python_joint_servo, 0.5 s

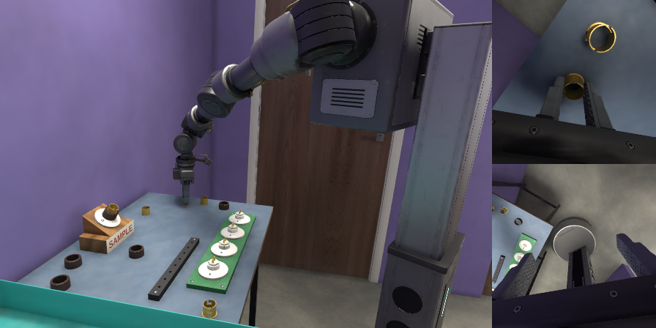R joints 150 25 -138 117 -52 40 -172, 453 -239 485, 0 0 -100, -26 -97 0, 110. L joints 72 -8 -136 22 -52 29 18, 637 137 22, 0 0 -100, -86 51 0, 27. Torso joints 860. Camera -242 795 453, 65 -72 -26, -74 -68 4
right.servo_j([2.623, 0.433, -2.405, 2.038, -0.913, 0.705, -3.009])
right.gripper.move(0.110)
left.servo_j([1.252, -0.144, -2.380, 0.391, -0.910, 0.510, 0.309])
left.gripper.move(0.027)
torso.move(0.860)

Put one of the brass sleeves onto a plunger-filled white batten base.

right.servo_j([2.623, 0.432, -2.404, 2.039, -0.913, 0.705, -3.008])
left.servo_j([1.296, -0.091, -2.271, 0.507, -0.961, 0.405, 0.292])
left.gripper.move(0.000)
